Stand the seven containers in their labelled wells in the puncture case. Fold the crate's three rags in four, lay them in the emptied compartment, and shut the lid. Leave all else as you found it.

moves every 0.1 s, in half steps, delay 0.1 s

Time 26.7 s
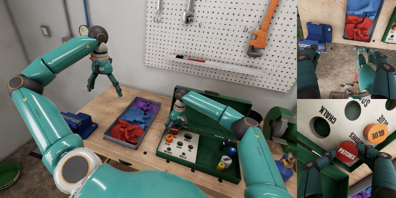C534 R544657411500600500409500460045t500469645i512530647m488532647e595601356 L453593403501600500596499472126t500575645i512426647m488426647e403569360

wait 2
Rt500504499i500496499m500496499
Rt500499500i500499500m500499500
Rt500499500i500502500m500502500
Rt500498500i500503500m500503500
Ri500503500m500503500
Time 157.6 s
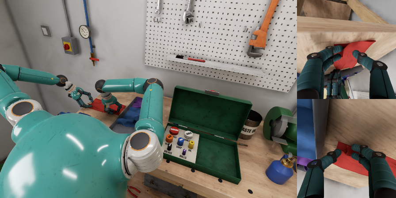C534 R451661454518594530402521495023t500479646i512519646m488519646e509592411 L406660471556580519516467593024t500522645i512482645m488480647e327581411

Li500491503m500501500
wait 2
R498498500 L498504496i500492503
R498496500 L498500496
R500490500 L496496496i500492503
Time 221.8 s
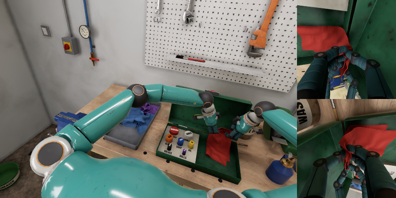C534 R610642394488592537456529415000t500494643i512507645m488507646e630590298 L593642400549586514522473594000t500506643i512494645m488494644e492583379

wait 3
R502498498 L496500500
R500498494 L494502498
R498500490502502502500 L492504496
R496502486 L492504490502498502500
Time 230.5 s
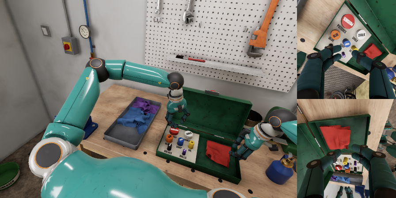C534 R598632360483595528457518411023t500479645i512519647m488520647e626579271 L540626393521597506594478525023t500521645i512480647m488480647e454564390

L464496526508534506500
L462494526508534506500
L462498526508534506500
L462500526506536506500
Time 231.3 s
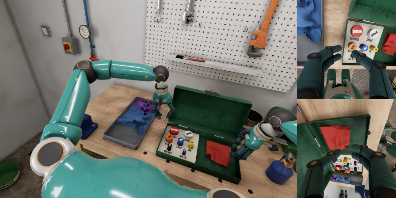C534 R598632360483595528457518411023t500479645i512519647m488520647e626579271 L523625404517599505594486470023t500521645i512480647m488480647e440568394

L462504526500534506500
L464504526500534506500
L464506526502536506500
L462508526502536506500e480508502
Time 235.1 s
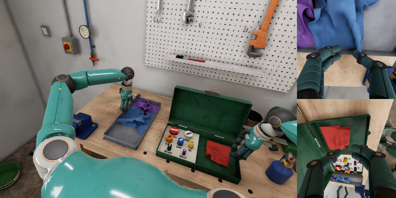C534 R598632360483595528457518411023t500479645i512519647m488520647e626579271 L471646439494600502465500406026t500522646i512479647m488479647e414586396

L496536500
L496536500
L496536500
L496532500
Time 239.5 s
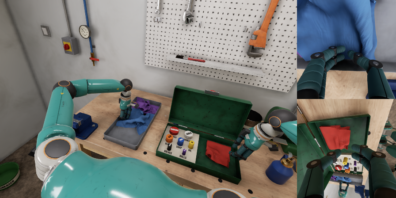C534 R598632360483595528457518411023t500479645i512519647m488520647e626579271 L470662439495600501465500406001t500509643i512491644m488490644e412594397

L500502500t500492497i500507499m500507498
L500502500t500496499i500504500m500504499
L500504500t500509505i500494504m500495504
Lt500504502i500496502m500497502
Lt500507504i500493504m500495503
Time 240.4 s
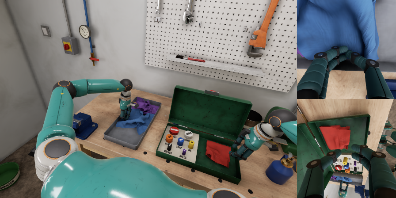C534 R598632360483595528457518411023t500479645i512519647m488520647e626579271 L470662439495600501465500406000t500506644i512495644m488494645e412594397

L498508500t500497501i500502502m500504501
L500506500t500496500i500503501m500505500
Li500504501
Lt500490495i500506497m500508496
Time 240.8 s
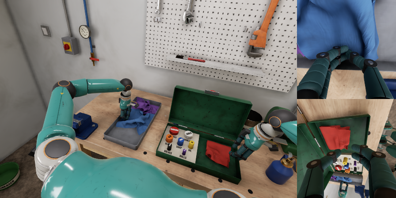C534 R598632360483595528457518411023t500479645i512519647m488520647e626579271 L470661439495600501465500406000t500505646i512497647m488497647e412593397

L498506500t500482491i500512494m500514493
Lt500477486i500516491m500518490
hold
Lt500480488
hold
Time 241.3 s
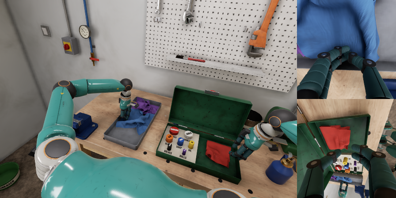C534 R598632360483595528457518411023t500479645i512519647m488520647e626579271 L470662439495600501465499406000t500501644i512499645m488499646e412594397

L500504500
L500506500
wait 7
L500506496t500482489i500513493m500515492
L500506492t500489494i500508496m500509495
L500504490t500506499i500493500m500493499
L498506488t500506501i500495501m500494500
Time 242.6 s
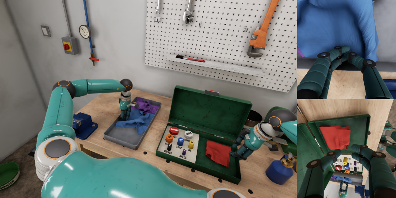C534 R598632360483595528457518411023t500479645i512519647m488520647e626579271 L470662438495600501465500406000t500501644i512499645m488499646e411593397

L496504490t500515501i500486501m500486500
L496504490t500508502i500489503m500492502
L496504490t500515501i500480502m500485501
L496504490t500511502i500485503m500490502
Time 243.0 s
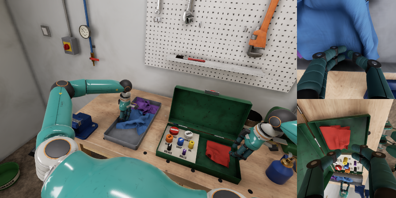C534 R598632360483595528457518411023t500479645i512519647m488520647e626579271 L469662436495600502465500406003t500510644i512491645m488489646e410593396

L498504492t500517501i500478501m500483500
L498504492t500515501i500481501m500485500
Lt500513501i500483501m500487500
Lt500509500i500488501
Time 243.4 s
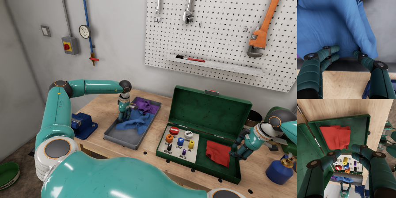C534 R598632360483595528457518411023t500479645i512519647m488520647e626579271 L469662434495600501465500406034t500524645i512474645m488473646e409593396

Lt500495499i500501500m500504499
Lt500483496i500512499m500514498
Lt500476492i500519496m500520495
L498506500500500500500
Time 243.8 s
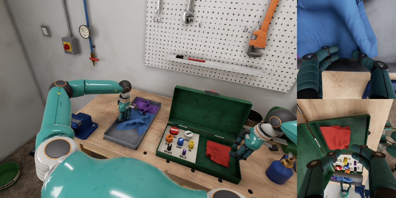C534 R598632360483595528457518411023t500479645i512519647m488520647e626579271 L469662434495600501465500406023t500517643i512477645m488478645e409593396

L498504500504502498500t500490497i500511498m500510498
L500502500506502494500t500500502i500503501m500502501
L500504498506500494500t500504504i500499502m500499502
L500506498506500496500t500505504i500497502m500498502
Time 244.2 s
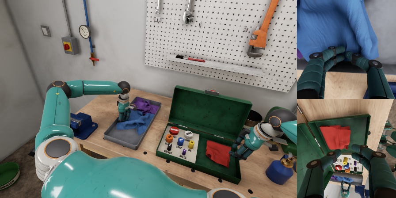C534 R598632360483595528457518411023t500479645i512519647m488520647e626579271 L469662434498600505464503407000t500506639i512489643m488488643e407593395

L500506500504500498500t500505503m500498502
Lt500505503i500496503m500497502
L500508500t500505503i500496502
Lt500506503i500496502
Lm500497501
Lt500506503i500496502
hold
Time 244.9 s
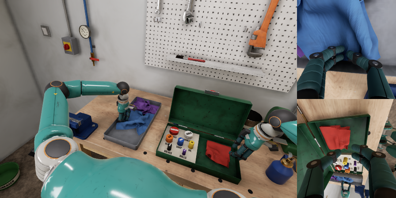C534 R598632360483595528457518411023t500479645i512519647m488520647e626579271 L469662434499600507464507407005t500509642i512487644m488486645e405593394

L498510498m500498501
Lt500506503
Lm500498501
hold
L498510500t500506503
L498508500i500500502m500501501
Lt500499500i500502500m500503499
L498508498t500492497i500508497m500509497
L498508498t500488495i500510496m500511496
Lt500489495i500509496m500510496
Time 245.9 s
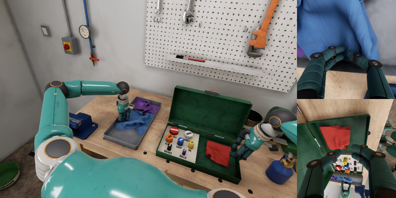C534 R598632360483595528457518411023t500479645i512519647m488520647e626579271 L469662434499600507464507407002t500508642i512489645m488488645e405593394

Lt500488495i500509497m500511496
Li500510497
L500506500t500488494
Lt500487494i500511496m500513495
L500508500
Lt500487493
hold
hold
Li500511495
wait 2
L500504500
L500498500
L502490500
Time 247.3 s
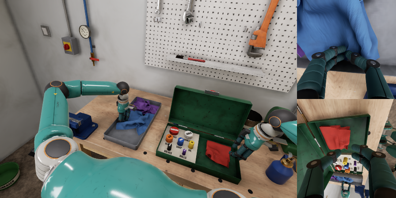C534 R598632360483595528457518411023t500479645i512519647m488520647e626579271 L469662434499600507464507407000t500505642i512491644m488488645e405593394

L504478498500500502500
L506466498500500504500t500487493
L508460498500500504500i500511496
L510458498500500504500
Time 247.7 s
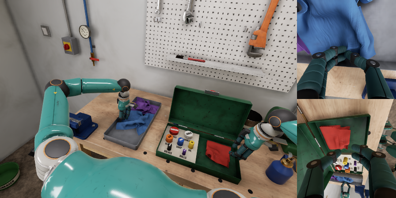C534 R598632360483595528457518411023t500479645i512519647m488520647e626579271 L469658434498600507464506407000t500504642i512492644m488491644e406591394

L512458496500498504500t500488494
L514458496502494506500m500512495
L514460494506492508500
L516460494506492508500t500487493i500511495
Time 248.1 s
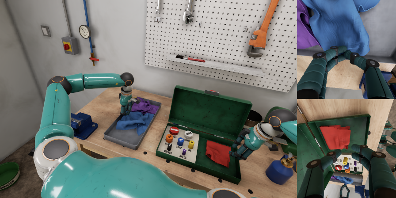C534 R598632360483595528457518411023t500479645i512519647m488520647e626579271 L472647433493599508467506406000t500504642i512492645m488491645e409587395

L516460494506492508500
L518460494506490506500
L518460494506490506500
L518462494506492508500e524476500
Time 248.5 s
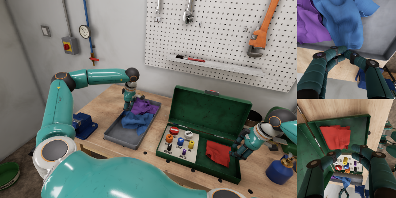C534 R598632360483595528457518411023t500479645i512519647m488520647e626579271 L476638431487598512473509404000t500504642i512492645m488491645e414583396

L518464494506492506500e528472500
L514468496504494506500
L510476496504496504500
L508480498504496502500
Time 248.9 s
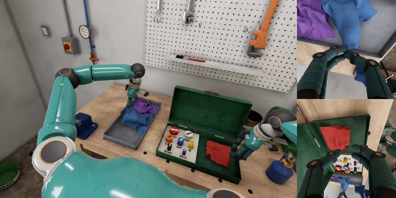C534 R598632360483595528457518411023t500479645i512519647m488520647e626579271 L479630430482597515477511403000t500504642i512492645m488491645e420578396

L504492498
L502496500500498502500
hold
hold
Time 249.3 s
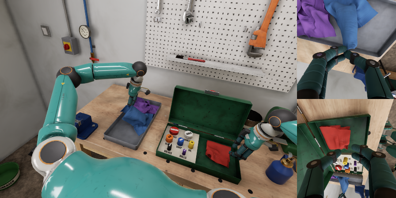C534 R598632360483595528457518411023t500479645i512519647m488520647e626579271 L480628430480597516479512403000t500504642i512492645m488491645e421576396

hold
hold
hold
hold
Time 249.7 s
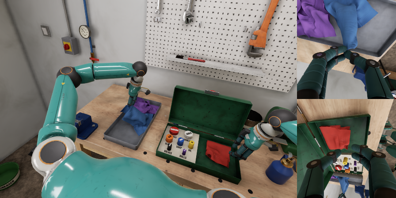C534 R598632360483595528457518411023t500479645i512519647m488520647e626579271 L480628430480597516479512403000t500504642i512492645m488491645e422576396

hold
hold
hold
hold
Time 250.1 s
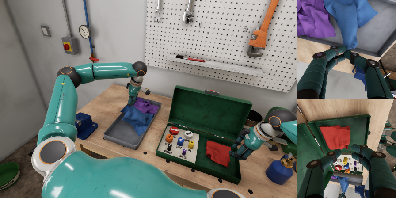C534 R598632360483595528457518411023t500479645i512519647m488520647e626579271 L480628430480597516479512403000t500504642i512492645m488491645e421576396

hold
hold
hold
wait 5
R498498502i500501500m500501500 L502496500500498498500
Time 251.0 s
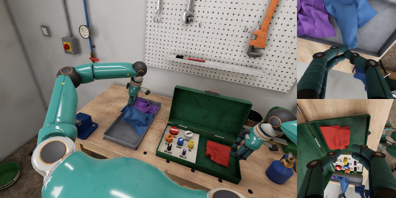C534 R598632360483595528457518411023t500479645i512519647m488520647e626579271 L480628430480597516479512403000t500504642i512492645m488491645e421576396

R494494502500500502500t500499500i500502500m500502500 L502492498502496498500
R490490506502500504500 L502484498504492496500
R486486508502502506500t500497500i500503500m500502500 L502474498506486494500
R480480512502502506500i500502500m500502500 L504466498510482494500
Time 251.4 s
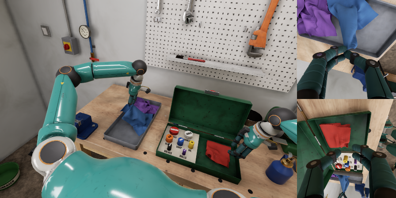C534 R596631361481594528457518412026t500478645i512521647m488521647e626579272 L480626430482597517484514402000t500504642i512492645m488491645e421575395

R474476514502502508500t500496500i500503500m500503500 L506458498512478492500
R470472516502502510500 L508452498512474490500
R470468518504502510500t500496500i500504500m500504500 L506448498514472490500
R468468518504502510500 L506446498514472490500
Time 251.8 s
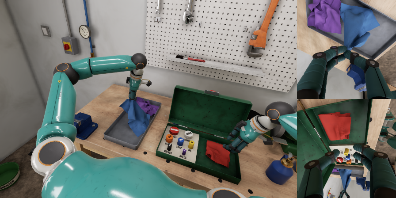C534 R591626364476592530454517413032t500475645i512524647m488524647e627580275 L481617429484596522500522403000t500503642i512492645m488491645e421572394

R468470518502502512500t500497500i500504500m500504500 L508446496514470488500
R468472520502502512500 L508450496512470488500
R470474522504502510500t500497500i500503500m500503500 L506458498510472486500
R472476520504500508500t500498500 L506470498506472484500
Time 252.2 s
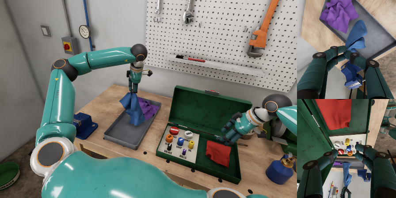C534 R583618369468589533451515414040t500471645i512528647m488528647e628581280 L483605429487595529527531409000t500503642i512492645m488491645e421567391

R474480518504500508500t500498500i500502500m500502500 L504478500504474480500
R476482520502500506500 L502482500502474478500
R476482520502500506500t500498500i500502500m500502500 L500484498500474478500e482494492
R476482520502500506500 L502484500502474480500e484490490
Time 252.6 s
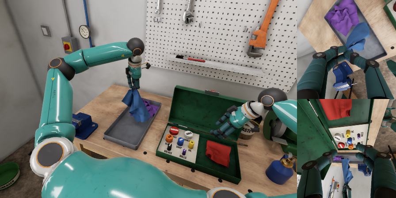C534 R577613373464587534451514414044t500469645i512530647m488530647e628583286 L484600428496595529549528418000t500503642i512492645m488491645e419565390

R476482520504500506500t500497500i500503500m500503500 L502484500502474480500
R476484520504500506500m500502500 L504486498500474478500
R476482522502500508500t500497500i500503500m500503500 L502484498502474478500
R476482522502500508500m500502500 L502482498502474478500
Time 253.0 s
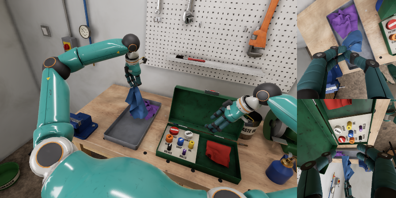C534 R572609378460584536450513414049t500466645i512533647m488532647e629583293 L485596428505595530569519430000t500503642i512492645m488491645e415564388

R474482520502500506500t500498500i500502500m500502500 L502484498502474480500
R476482520502500506500 L502484498502474480500
R476482520504500506500t500498500i500502500m500503500e496496520 L502484498502474478500
R476484520504500506500m500502500 L502486498500474478500
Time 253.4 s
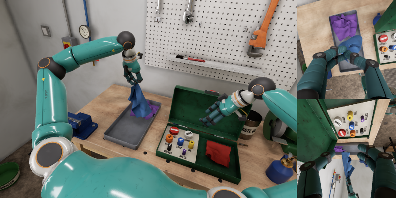C534 R566605383456581537450512414053t500464645i512534647m488534647e628584299 L486592428514593534584508446000t500503642i512492645m488491645e412564387

R474482520502500506500t500497500i500503500m500503500 L502488498500474480500
R474484520502500508500t500498500 L504488498502474480500
R476486520502502506500t500498500m500502500 L502488500502474478500
R478486518504502506500 L502490500496474480500
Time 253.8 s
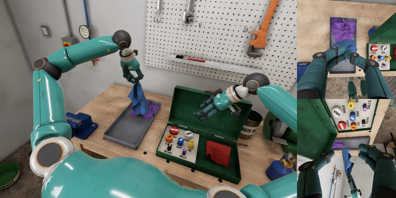C534 R560602387452578539449511415058t500462645i512537647m488537647e627584305 L486590427521590538593494464000t500503642i512492645m488491645e408564385

R478488516502500506500t500499500i500502500m500501500 L502492500490474484500
R484492514502500504500t500499500m500501500 L502494500484476486500
R486494512502500504500i500501500 L502494500482476486500e504492498
R486494510 L502496500480476486500
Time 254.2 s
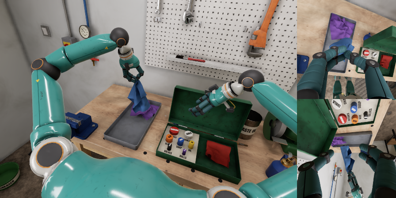C534 R556599391449576541448511415060t500461645i512538647m488538647e626584310 L487588427525590534596479484000t500503642i512492645m488491645e407564385

R484494510502500502500t500499500i500501500m500501500 L502494500480478486500i500512495
R484496512502500504500 L500498502478478488500
R484494512t500499500m500502500 L500496502478476488500
R486494512500500504500t500499500m500501500 L502496500480476488500
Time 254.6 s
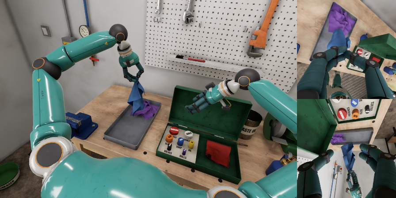C534 R553598393447574541448510415062t500460645i512539647m488539647e625584313 L487587427529592525595469505000t500503642i512492645m488491645e408564385

R484494512t500499500i500501500m500501500 L502496500480476486500m500513495
R484496510502500504500m500501500 L500496502480476486500
R484496510t500499500i500501500 L500498502480476486500t500487493
R486496512502500504500i500501500 L500498500480478488500
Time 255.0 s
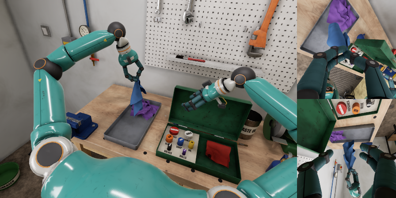C534 R549597395445573542448509415063t500459645i512540647m488540647e624585317 L487586427535592516588462528000t500503642i512493645m488492645e409565386

R484494512t500499500i500501500m500501500 L500498500478478488500
R484496512502500504500i500501500 L500498500478476486500i500512494
R484496512t500499500i500501500m500501500 L500500502480476486500
R484494510500500504500i500501500m500501500 L500500500480476488500
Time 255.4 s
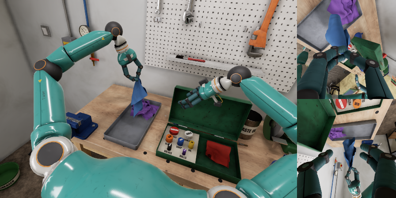C534 R546596398444571543447509415065t500459645i512540647m488540647e622585320 L488586427542590508577460549000t500503642i512493645m488492645e408566386

R484494510t500499500i500501500 L502498500480476488500
R486494512502500504500i500501500m500501500 L502498500480478486500
R486496512t500499500i500501500m500501500e494496510 L500500500480478486500
R484496512502500504500i500501500e494494508 L498500502478476486500
